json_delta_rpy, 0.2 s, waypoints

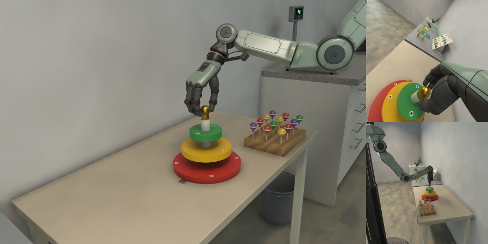R 538 426 221, 1 0 -100, 3 100 0, 40, tips 19 26 149, 31 85 150, 8 85 150, -13 48 80. Camera -224 1068 547, 76 -55 -35, -60 -80 -6

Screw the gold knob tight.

{"arm": {"position": {"x": 0.9, "y": -0.2, "z": -0.1}, "rotation": {"roll": -0.3, "pitch": 0.6, "yaw": 18.0}, "thumb": {"thumb_x": 0.0, "thumb_y": 0.1, "thumb_z": 0.0}, "index": {"index_x": 0.0, "index_y": 0.1, "index_z": 0.0}, "middle": {"middle_x": 0.0, "middle_y": 0.1, "middle_z": 0.0}, "ring": {"ring_x": 0.0, "ring_y": -0.3, "ring_z": -0.5}}}
